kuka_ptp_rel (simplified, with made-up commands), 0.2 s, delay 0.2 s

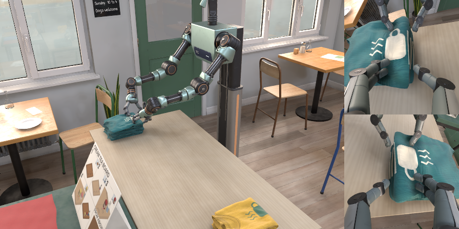R joints 35 -1 50 41 -73 -14, 640 -74 83, 20 64 -74, 96 1 27, 52, tips 0 -34 145, 12 33 147, -12 36 146. L joints 34 -4 50 38 -72 -12, 639 49 82, 21 -64 -74, -96 -1 -27, 52, tips 0 34 146, 12 -33 147, -12 -36 146. Torso joints 794. Base. Camera 1238 1859 1035, -38 -82 -43, -90 44 -4

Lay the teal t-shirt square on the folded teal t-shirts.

R: PTP_REL {A1 -0.35, A2 0.02, A3 0.62, A4 -0.18, A5 -0.51, A6 0.43}
R: GRIP(61.9)
R: SET_thumb({thumb_x 0.0, thumb_y -1.8, thumb_z 0.2})
R: SET_index({index_x 0.0, index_y 1.7, index_z 0.0})
R: SET_middle({middle_x 0.0, middle_y 1.8, middle_z 0.3})
L: PTP_REL {A1 0.48, A2 -0.03, A3 -0.77, A4 -0.18, A5 -0.48, A6 0.51}
L: GRIP(62.3)
L: SET_thumb({thumb_x 0.0, thumb_y 1.8, thumb_z 0.0})
L: SET_index({index_x 0.0, index_y -2.7, index_z 0.0})
L: SET_middle({middle_x 0.0, middle_y -2.7, middle_z 0.1})
